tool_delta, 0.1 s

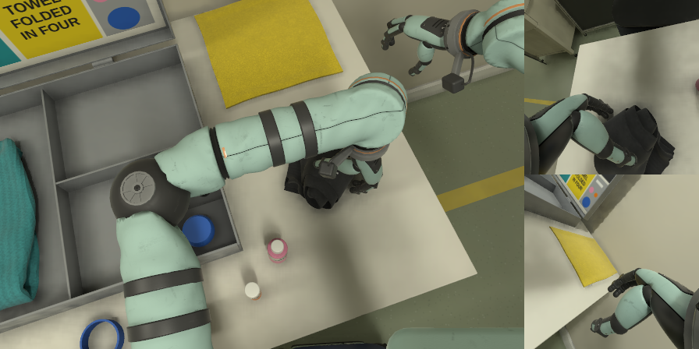R 215 560 438, -11 99 13, -61 -17 77, 51, tips 12 7 105, 18 71 105, 3 71 105. L 101 618 240, -50 85 20, -79 -53 31, 71, tips 13 2 105, 18 -81 106, 3 -82 105. Base. Camera 666, -4 93 37, 100 5 0

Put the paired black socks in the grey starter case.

R500500500500500500499t500500500i500500500m500500500 L500494507498500500496t500495501i500502500m500502500 B500500500
